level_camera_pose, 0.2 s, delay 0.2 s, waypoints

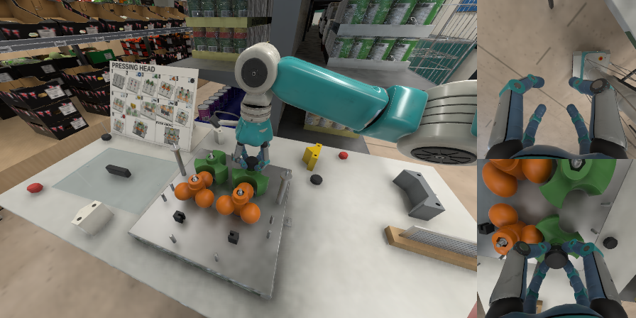R 33 279 301, 0 100 -1, 81 1 59, 29, tips 0 -21 122, 20 0 123, 0 21 123, -22 0 123. L -464 208 -84, 0 100 1, 39 -1 92, 54, tips 0 34 123, 33 0 123, 0 -34 123, -33 0 123. Base. Head -25 42. Camera 1222, 0 67 74, 100 0 0
R508570325500600499581501559029t500500500i500500500m500500500r500500500 L384552229500600501539499592054t500500500i500500500m500500500r500500500 B500500500 E500500

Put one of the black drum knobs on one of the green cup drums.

R508570325500600499568501573032t500498500i502500500m500502500r498500500 L384552229500600501540499592053t500499500
